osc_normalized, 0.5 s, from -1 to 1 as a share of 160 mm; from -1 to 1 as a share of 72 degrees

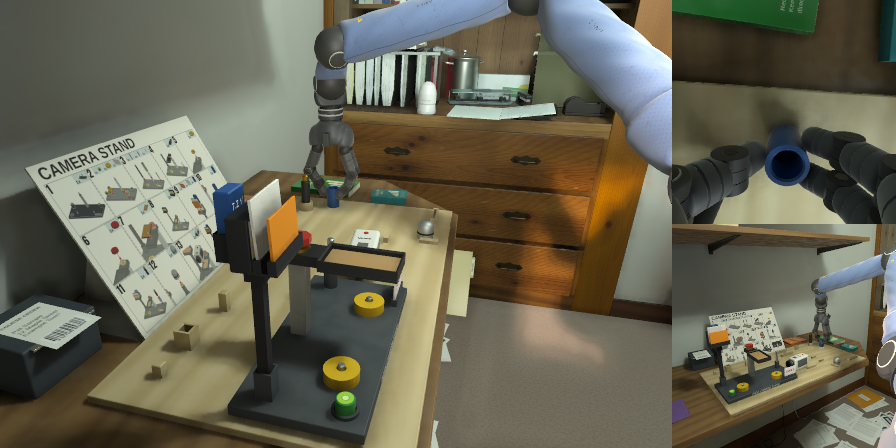R 259 -996 58, -2 2 -100, -66 75 3, 24, tips 0 -24 177, 15 22 178, -15 21 178. Base. Camera 913 -4 461, -51 -77 -39, -83 56 0

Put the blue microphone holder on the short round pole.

[0.000, -0.003, 0.051, 0.000, 0.000, 0.000, 0.95, 0.000, 0.142, -0.066, 0.000, -0.092, -0.042, 0.000, -0.098, -0.048, 0.000, 0.000, 0.000]
